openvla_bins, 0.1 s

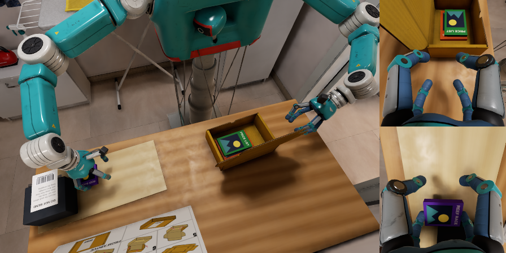R -307 150 662, 18 44 88, -42 84 -33, 84, tips 0 -43 123, 43 0 123, 0 54 123, -53 0 123. L 369 -7 696, -70 56 44, -69 -69 -21, 59, tips 0 36 123, 36 0 123, 0 -36 123, -36 0 123. Base. Camera 708, -1 -49 -87

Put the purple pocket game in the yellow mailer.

129 127 127 128 128 128 140 128 128 128 128 128 128 128 127 127 128 128 128 128 128 128 128 128 128 120 128 128 128 128 128 128 128 128 128 128 128 128 128 128 128
